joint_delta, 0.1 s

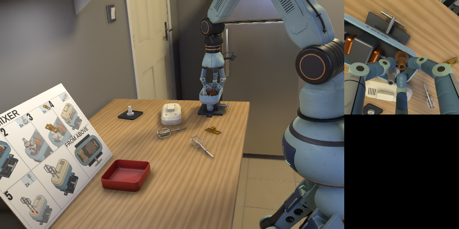R joints 46 20 114 8 41 -132, 293 -319 129, 0 0 -100, 18 98 -1, 23, tips 0 -19 147, 17 10 147, -17 10 147. Torso joints 272. Base. Camera 327 1018 550, 10 -92 -37, -99 -8 -7

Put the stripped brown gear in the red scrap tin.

R499510504502485499491t500505500i495497500m505497500 B500500500
